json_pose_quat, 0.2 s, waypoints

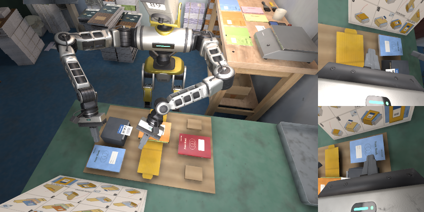R 585 -269 120, 59 14 -80, 5 -99 -14, 0. L 598 -59 120, 58 -39 -71, -29 -92 27, 0. Base. Camera 847 43 790, -58 -5 -81, -9 100 0
{"right": {"position": [0.585, -0.269, 0.120], "rotation": [0.074, -0.948, 0.000, -0.311], "gripper": 0.000}, "left": {"position": [0.598, -0.059, 0.120], "rotation": [0.180, 0.920, -0.091, 0.336], "gripper": 0.000}, "base": [0.000, 0.000, 0.000]}

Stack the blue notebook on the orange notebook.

{"right": {"position": [0.614, -0.308, 0.114], "rotation": [0.075, -0.954, 0.002, -0.290]}, "left": {"position": [0.628, -0.095, 0.113], "rotation": [0.202, 0.914, -0.097, 0.337]}}
